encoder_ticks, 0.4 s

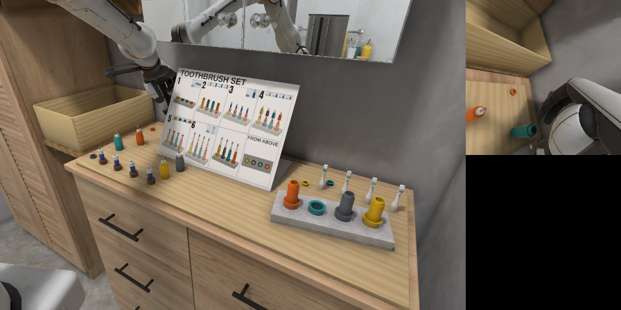R joints 5 32 85 -4 26 -39, 810 -64 121, 10 -30 -95, 94 33 0, 40, tips 21 36 177, 34 97 178, 9 97 178, -14 57 94, -30 56 84. Torso joints 520. Camera -77 -392 455, 87 9 -49, 11 -99 2
2104,2416,3012,2004,2342,1603,40,21,36,177,34,97,178,9,97,178,-14,57,94,-30,56,84,520

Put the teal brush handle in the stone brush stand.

2103,2438,3029,2019,2298,1611,40,21,35,177,34,97,178,9,97,178,-14,57,94,-30,56,84,520
